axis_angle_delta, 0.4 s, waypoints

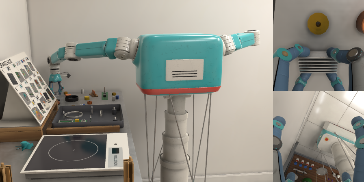R 391 -302 927, -1 1 -100, -93 37 1, 126, tips 0 -73 123, 72 0 123, 0 72 123, -72 0 123. L 452 681 819, -1 0 -100, -49 -87 0, 39, tips 0 27 122, 27 0 122, 0 -26 122, -27 0 122. Base. Camera -1517 459 1296, 96 -15 -24, -16 -99 0

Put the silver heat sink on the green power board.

right position: 0.0 -0.1 0.0
left position: 0.0 -0.3 4.7; rotation: 0.13 0.56 -0.82 0.3; gripper: 2.5; thumb: 0.0 -1.2 -0.5; index: -1.8 0.0 -0.8; middle: 0.0 1.9 -0.8; ring: 1.8 0.0 -0.7
base: 0.0 0.0 0.0
